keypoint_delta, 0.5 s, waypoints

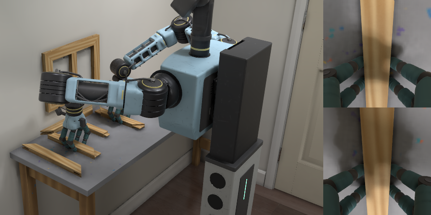R -126 952 1763, 1 100 -1, 56 0 83, 29, tips 19 -22 130, 19 23 130, -19 23 130, -19 -22 130. L -279 953 1543, 0 100 0, 57 0 82, 29, tips 18 22 130, 19 -23 131, -19 -23 131, -19 23 130. Base. Camera 967, 2 45 89, 100 -5 0

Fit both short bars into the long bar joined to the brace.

R495501503509500512492500487t500523490i500463480m500463481r500536481 L496501503491499488508499513t500480492i500532485m500532485r500469485
